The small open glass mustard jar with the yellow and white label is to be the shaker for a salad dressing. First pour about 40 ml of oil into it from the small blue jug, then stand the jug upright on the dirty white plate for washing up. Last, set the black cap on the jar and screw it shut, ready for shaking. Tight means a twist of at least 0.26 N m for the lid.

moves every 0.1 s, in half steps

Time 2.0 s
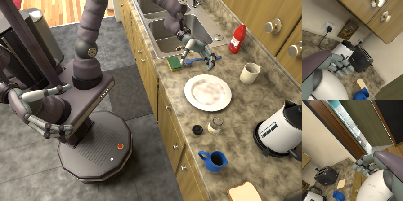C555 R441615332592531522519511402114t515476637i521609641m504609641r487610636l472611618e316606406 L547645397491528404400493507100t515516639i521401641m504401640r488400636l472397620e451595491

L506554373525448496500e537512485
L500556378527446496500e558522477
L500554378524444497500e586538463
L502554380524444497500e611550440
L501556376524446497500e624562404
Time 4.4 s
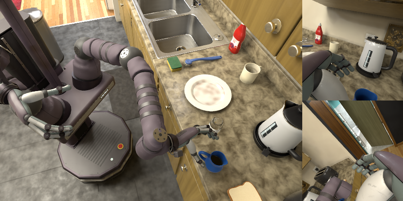C555 R441615331592531522519511402114t515476637i521609641m504609641r487610636l472611618e317606406 L554681323575560472451521416100t515516639i521401641m504401640r488400636l472397620e480638404

hold
hold
L502506501t500494500i500504500m500505500r500505500l500506500
L506516500
L514530496i500504500m500505500r500505500
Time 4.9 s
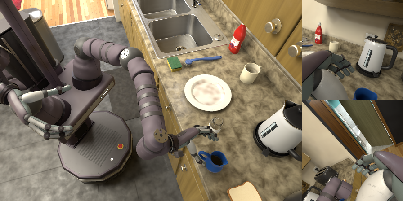C555 R441615331592531522519511402114t515476637i521609641m504609641r487610636l472611618e317606406 L555683323574560471451521416091t515510640i521404641m504405640r488404636l472403620e480639404

L521544494t500497501m500501500
L526560492t500499500i500502500m500501500
L528568490
L528570490t500501500
L527566490
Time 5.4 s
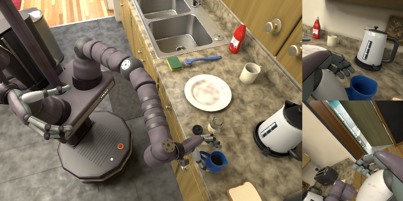C555 R441615331592531522519511402114t515476637i521609641m504609641r487610636l472611618e317606406 L560695321574560472451521416088t515509640i521406641m504407640r488406636l472403620e480648399

L523556493
L518544496
L513530498
L509518499
hold
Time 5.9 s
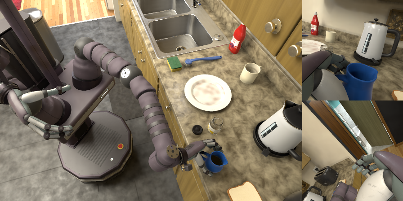C555 R441615331592531522519511402114t515476637i521609641m504609641r487610636l472611618e316606406 L565705320575560472451521416089t515510640i521406641m504407640r488406636l472403620e479656395

hold
hold
Lt500496500i500505500m500505500r500505500l500506500
L499498502500498500500
Li500505500m500505500r500505500l500506500
Lt500497500i500505500m500505500r500505500l500506500
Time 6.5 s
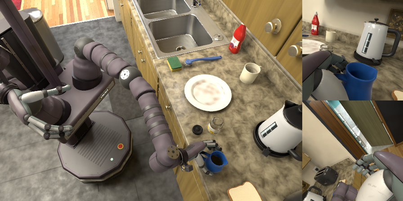C555 R441615331592531522519511402114t515476637i521609641m504609641r487610636l472611618e316606406 L565705319575560472451521415079t515506640i521412641m504412640r488411636l472410620e478657395

Lt500497500i500505500m500505500r500505500l500506500
Lt500497500i500505500m500505500r500505500l500506500
Lt500497500i500505500m500505500r500505500l500506500
Lt500497500i500505500m500505500r500505500l500506500
Lt499501500i500505500m499500500r500505500l500506500
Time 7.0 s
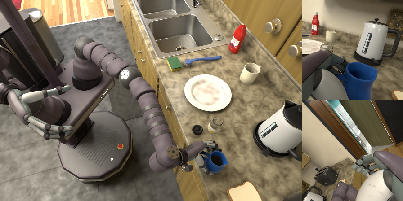C555 R441615331592531522519511402114t515476637i521609641m504609641r487610636l472611618e316606406 L565705320575560472451521415070t516503640i521419641m504418641r488419636l472420620e478657394

Lt499500500i500501500m500501500r500505500l500502500
Lt500489500i500504499m500503499
Lt501478500i500509499m500506499
Lt501471498i500514497m500508498r500504499
Lt500474498
L499498504t500472498i499517497m500511498l500503500
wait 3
L497492501
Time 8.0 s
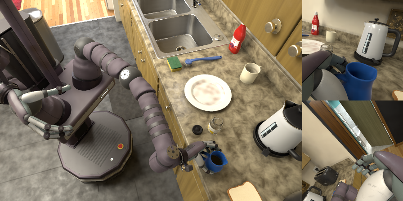C555 R441615331592531522519511402114t515476637i521609641m504609641r487610636l472611618e316606406 L565705320575560472451521415066t516500640i521420641m503419640r487423636l472424620e478657395

L497484501
L496472507500502500500
L493460515500504500500
L486450529500506500500
L477444545501510503500
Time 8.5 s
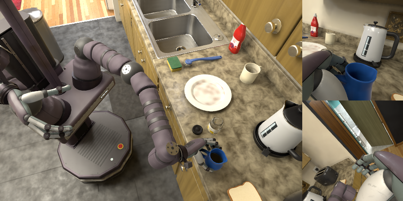C555 R441615331592531522519511403114t515476637i521609641m504609641r487610636l472611618e316606406 L564700321574561471450521416066t515500640i521421641m503419640r487422636l472424620e481651399

L466442565503514503500
L458444583503518503500
L453450598505522504500
L453454609507524504500e524406638
L460460615506528506500e513412645
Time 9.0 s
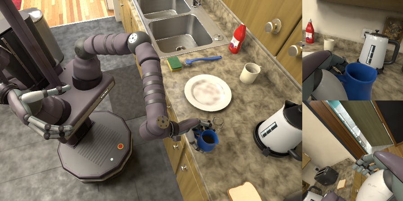C555 R441615331592531522519511403114t515476637i521609641m504609641r487610636l472611618e316606405 L556690336569562463439522424066t515501640i521421641m503419640r487423636l472424620e489631424

L467464618506530506500e499418649
L480470624506530506500
L490476625508532507500
L503482623508534507500
L515490619508534507500
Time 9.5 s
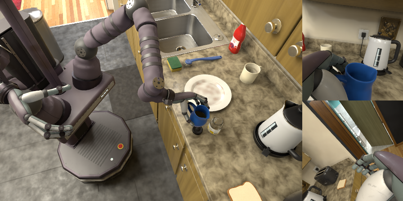C555 R441615331592531522519511403114t515476637i521609641m504609641r487610636l472611618e316606405 L551683364555568451421523443066t515501640i521421641m503419640r487423636l472424620e485613456

L532500607508536507500
L547510593510536508500
L563520571513536506500e482496566
L570524550515534507500
L566524530520528509500
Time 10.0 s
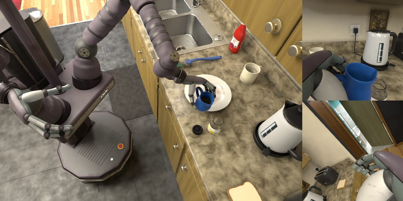C555 R441615331592531522519511403114t515476637i521609641m504609641r487610636l472611618e316606405 L559686382538574444409522466066t515501640i521421641m503419640r487423636l472424620e478608475

L556522514524522510500
L540514499530514510500
L525508487536508512500
L513502481541504511500
L504502480541502511500
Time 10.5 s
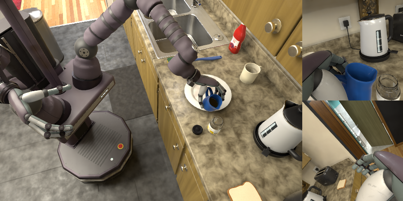C555 R442615331592531522519511402114t515476637i521609641m504609641r487610636l472611618e317606406 L570692384524589461403518483066t515501640i521421641m503419640r487423636l472424620e483612471

L500502481537502510500
L499502485531500508500
L499500489523500506500
L498496493516500503500
L499496497
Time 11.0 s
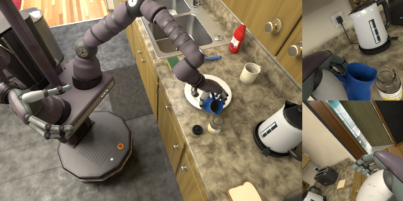C555 R442615331592531522519511402114t515476637i521609641m504609641r487610636l472611618e317606406 L570693382518597481402516488066t515501640i521421641m503419640r487423636l472424620e486616463

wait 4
L496496499
hold
hold
L496492492516500503500
L496488486530500506500
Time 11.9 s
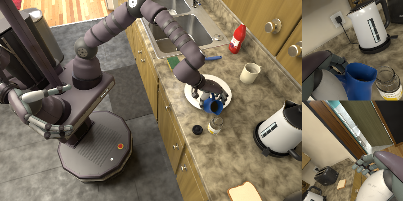C555 R442615331592531522519511402114t515476637i521609641m504609641r487610636l472611618e316605405 L570693382517597484402516488066t515501640i521421641m503419640r487423636l472424620e487616461

L497486482539500509500
L499488483541500509500
L501484485541500509500t501470497i499517497m501512498l500502500
L500480487539502511500
L499478491533500509500
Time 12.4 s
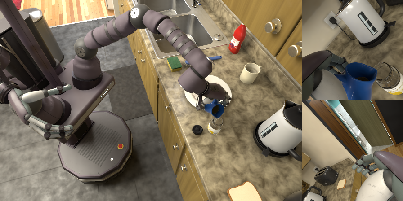C555 R442615331592531522519511402114t515476637i521609641m504609641r487610636l472611618e317606406 L570691380510599514401511493066t516500640i521421641m504419641r487423636l472426620e490621447

L498482493525500506500
L497486495520500504500
L499488496518500504500
L499490496516500503500
L499490496516500503500
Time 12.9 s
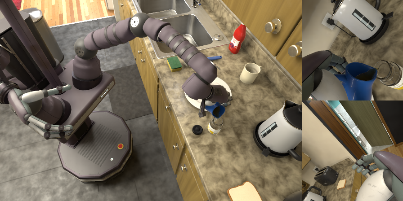C555 R441615331592531522519511402114t515476637i521609641m504609641r487610636l472611618e316606406 L570688379506595530400508494066t517500640i521421641m504419641r487423636l472426620e490624438

L499490497514500502500
L499490496514500502500
L499490496511500504500
L497492495511500504500
L499492497509500503500
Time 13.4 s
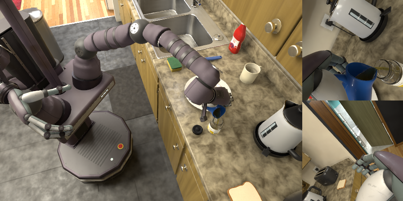C555 R441615331592531522519511402114t515476637i521609641m504609641r487610636l472611618e316606406 L570687378503592539400506495066t517500640i521420641m504419641r487423636l472426620e490627431

L499492497508500501500
L499492497506500500500
L499494497506502502500
L498494499504500501500
hold
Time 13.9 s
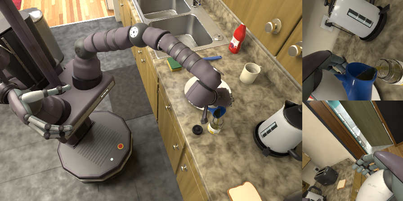C555 R441615331592531522519511402114t515476637i521609641m504609641r487610636l472611618e316606406 L570686378502590544400505495066t517500640i521420641m504419641r487423636l472426620e489628428

L498496499502500501500
hold
hold
L497496501
hold
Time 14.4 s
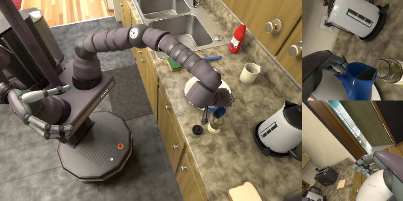C555 R441615331592531522519511402114t515476637i521609641m504609641r487610636l472611618e316606406 L570686378502589545400504495066t517500640i521420641m504419641r487423636l472426620e489629427

L497496501498500499500
L497498503494500498500
L498502506487500496500
L496506511477500492500
L496510513467500491500
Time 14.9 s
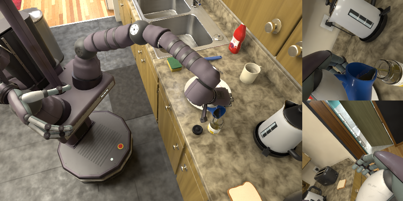C555 R441615331592531522519511403114t515476637i521609641m504609641r487610636l472611618e316606406 L570687378504592538400506495066t517500640i521420641m504419641r487423636l472426620e490626432

L493514515461500489500
L493516515459500489500
L496516513459500489500
L496514513459500491500
L496508513459500491500
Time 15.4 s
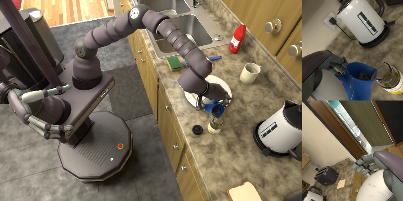C555 R441615331592531522519511403114t515476637i521609641m504609641r487610636l472611618e316606405 L570691380512599509401513492066t517500640i521420641m504419641r487423636l472426620e489620449

L498500514459500491500
L502490513459500489500
L506486513459500489500
L508480513458500488500t499470497i500518497
L508478515461500491500e484488554
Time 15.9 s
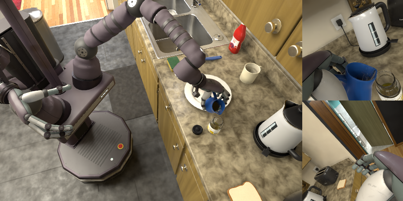C555 R442615331592531522519511403114t515476637i521609641m504609641r487610636l472611618e316605405 L571690381520596478402518488065t517500640i521421641m504419641r487423636l472426620e486615463

L503482511473500493500
L500488506
L497494501496500499500
hold
hold
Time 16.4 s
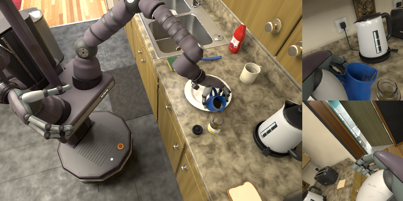C555 R442615331592531522519511402114t515476637i521609641m504609641r487610636l472611618e316606405 L572688382523592467403519485065t516500640i522421641m504419641r487423636l472426620e484614468

hold
hold
hold
R509504499502496501500t500507502i500492500m500492500r500492500l501494503 L497496501496500499500
R522508499503492503500t500511502i500488500m500488500r500488500l501490503 L496496505492500497500
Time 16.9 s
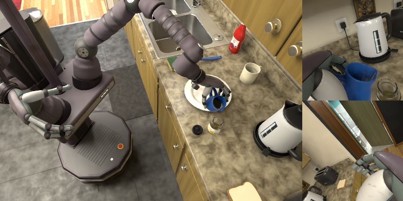C555 R442615331592531522519511403114t515476637i521609641m504609641r487610636l472611618e317605405 L572688382523592467403519485065t516500640i522421641m504419641r487423636l472426620e484614468

R543518497506486506500i500488500m500488500r500488500l500490502 L497494509484500497500t501470496i498518496
R563526495510480509500t500513500i500488500m500488500r500488500l500489500 L496492513478500495500
R590536494515470511500t500504501i500498500m500499500r500494500l500495499 L498492520471500492500
R610546492518464515500t500516502i500493500m500496500r500495500l500495499 L496494524465500491500
R625552491522460518500t500504501i500498500m500499500r500497500l500496500 L498496539465500492500
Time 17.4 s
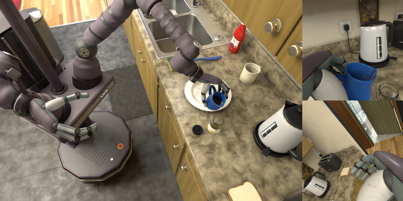C555 R457621331584535541535522409086t515493641i521593641m504595641r488592636l473595621e324593382 L572687384527583451404520482065t517500640i521421641m504419641r487422636l472426620e481611473

R633556491522458518500t500517501i500490500m500493500r500497500l500497500 L497500554465500492500
R637556493522458518500t500496498i500498500m500496500 L500502578468500494500
R638560495520458517500t500503500i500494500 L503508594473500493500
R635562500516462514500t500492498i500502500 L505510607477500494500e478526592
R631564505511468510500i500502500 L507516612480500496500
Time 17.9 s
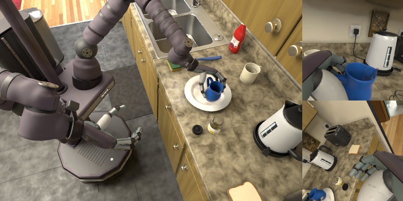C555 R487635331561537570557541429072t515500641i521585641m504589641r488590636l473592621e354585346 L573688400531568434405521477065t516500640i521421641m504419641r487423636l472426620e476612487

R623568516504478506500 L507524601484500497500
R617572522497488501500t500498500 L506530584487500496500
R612576531491498495500 L501534559491500497500
R608580538485506489500 L501532540
R604582543482510485500 L498526520496500499500
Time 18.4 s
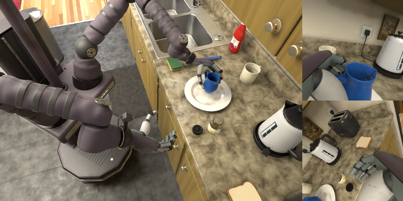C555 R513651336554539575564540434078t515496640i521588641m504589641r488590636l473592621e383589335 L575695417532561428405521475065t516500640i521421641m504419641r487422636l472426620e474623504

R601584544478512484500 L497520508
R601584544478514484500
R603584547478514484500
R603584547478514484500
R601582544478514484500
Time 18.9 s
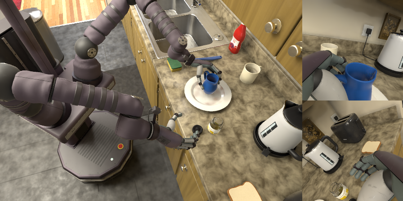C555 R537671346564544563561522424078t515496640i521588641m504589641r488590636l473592621e407596339 L575698418532560427405521475065t516500640i521421641m504419641r487423636l472426620e475626507

R599580543478512484500
R596576540480512485500 L496496499
R583568536484512486500
R568556529485510489500
R548538520488508492500
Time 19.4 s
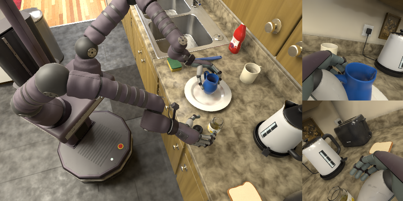C555 R558688354572546552556504417078t515496640i521588641m504589641r488590636l473592621e430609351 L575698418532560427405521475065t516500640i521421641m504419641r487423636l472426620e475626506

R533524515492506493500
R516512508
hold
hold
hold
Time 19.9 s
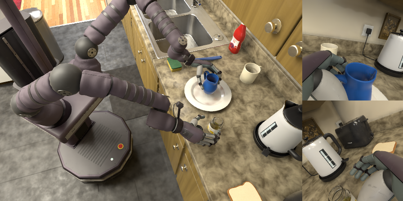C555 R563692356575545548554500416078t515496640i521588641m504589641r488590636l473592621e435613355 L575698418532560427405521475065t516500640i521421641m504419641r487423636l472426620e475626506

hold
hold
R494496498
R495494496
hold
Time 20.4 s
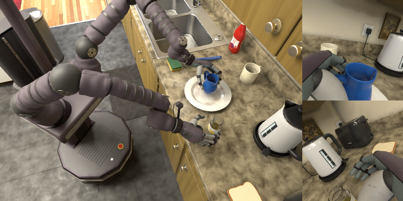C555 R563692356575545548554500416078t515496640i521588641m504589641r488590636l473592621e435612355 L575698418532560427405521475065t516500640i521421641m504419641r487423636l472426620e475626506

hold
R496498499
hold
hold
R501506503t500502500i500499500m500499500r500498500l500498500 L496502499t501469496i500519496m500513497
